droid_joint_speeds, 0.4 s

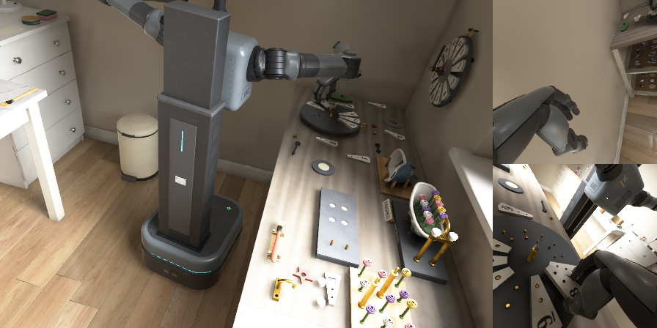R joints 66 75 -69 76 126 -102 -119, 513 -389 824, 0 0 -100, -71 70 0, 32, tips 17 22 123, 26 69 124, 6 70 124, -14 43 56. L joints 93 111 -91 123 106 -45 -2, 526 343 952, 1 0 -100, -87 50 -1, 40, tips 17 -18 124, 26 -75 125, 6 -75 125, -13 -40 67. Torso joints 530. Base. Camera -1096 -501 1530, 77 21 -60, 36 -92 15

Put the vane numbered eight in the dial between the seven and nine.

[-0.03, -0.03, 0.00, -0.07, 0.01, 0.01, -0.01, 0.82, 0.000, 0.000, 0.000, 0.000, 0.000, 0.000, 0.000, 0.000, 0.000, 0.000, 0.000, 0.000, 0.00, 0.00, 0.00, 0.00, 0.00, 0.00, 0.00, 0.58, 0.000, 0.000, 0.000, 0.000, 0.000, 0.000, 0.000, 0.000, 0.000, 0.000, 0.000, 0.000, 0.000, 0.000, 0.000, 0.000]
